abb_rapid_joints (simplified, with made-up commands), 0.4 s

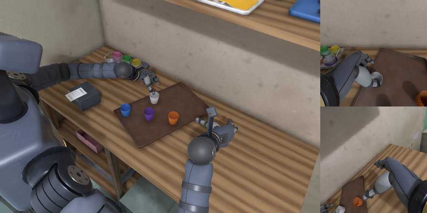R joints 33 60 -16 121 -127 61 -78, 576 -254 267, 45 76 -47, 81 -57 -14, 96, tips 15 -12 123, 21 106 124, 4 106 125, -13 107 122, -28 104 102. L joints 52 40 -56 103 26 -72 100, 642 166 96, 32 -44 -84, -81 -59 0, 40, tips 15 -9 125, 15 -85 126, 6 -44 74, -10 -40 66, -21 -39 59. Torso joints 683. Base. Camera 92 -531 863, 45 53 -71, 78 -62 3
T_ROB_R: MoveAbsJ [32.6,60.1,-15.8,121.3,-126.5,60.8,-77.9], v10, fine, tool0;
T_ROB_R: g_MoveTo 96.0;
T_ROB_R: Set_thumb [14.9,-12.0,123.1];
T_ROB_R: Set_index [21.1,105.6,124.2];
T_ROB_R: Set_middle [3.9,106.3,125.3];
T_ROB_R: Set_ring [-12.6,106.7,121.6];
T_ROB_R: Set_little [-28.2,104.4,102.2];
T_ROB_L: MoveAbsJ [52.3,40.5,-55.9,103.3,26.4,-72.4,100.3], v10, fine, tool0;
T_ROB_L: g_MoveTo 39.6;
T_ROB_L: Set_thumb [14.8,-9.5,124.9];
T_ROB_L: Set_index [14.6,-84.5,125.8];
T_ROB_L: Set_middle [6.1,-43.5,73.7];
T_ROB_L: Set_ring [-10.0,-40.5,65.7];
T_ROB_L: Set_little [-21.3,-39.1,59.4];
Set_torso [683.5];
Set_base [0.0,0.0,0.0];

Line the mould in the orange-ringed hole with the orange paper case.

T_ROB_R: MoveAbsJ [32.5,60.2,-15.7,121.3,-126.5,60.8,-77.9], v10, fine, tool0;
T_ROB_L: MoveAbsJ [54.8,31.2,-59.9,102.1,26.6,-72.5,96.5], v300, fine, tool0;
T_ROB_L: g_MoveTo 39.4;
T_ROB_L: Set_index [14.6,-84.6,125.8];
T_ROB_L: Set_middle [6.1,-43.5,73.8];
T_ROB_L: Set_ring [-10.1,-40.5,65.7];
T_ROB_L: Set_little [-21.0,-39.1,59.5];
